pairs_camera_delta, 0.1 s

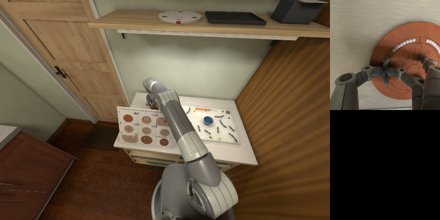R -99 -28 1084, 9 63 77, 99 1 -12, 7, tips 0 -17 158, 30 100 173, 0 13 160, -30 100 174. Base. Camera 1702, 0 -63 -77

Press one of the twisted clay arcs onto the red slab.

position x=+0 y=+0 z=+0 rotation rx=-0.1 ry=+0.0 rz=+0.0 grip=+2 thumb thumb_x=+0 thumb_y=-2 thumb_z=+0 index index_x=+0 index_y=+0 index_z=+0 middle middle_x=+0 middle_y=+2 middle_z=+0 ring ring_x=+0 ring_y=+1 ring_z=+0
